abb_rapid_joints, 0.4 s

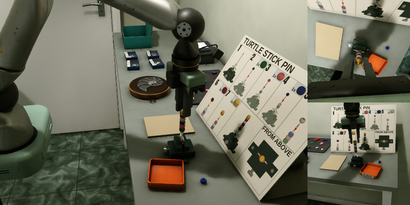R joints 5 27 -21 85 10 70 134, 557 -186 1025, 0 0 -100, 31 -95 0, 24. Torso joints 467. Camera 375 -838 1436, 14 85 -50, 99 -16 0
MoveAbsJ [5.0,27.3,-21.2,84.9,10.4,69.8,134.1], vmax, fine, tool0;
g_MoveTo 24.0;
Set_torso [466.6];

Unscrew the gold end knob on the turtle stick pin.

MoveAbsJ [4.5,27.3,-21.7,85.0,10.4,69.7,136.6], vmax, fine, tool0;
g_MoveTo 13.0;
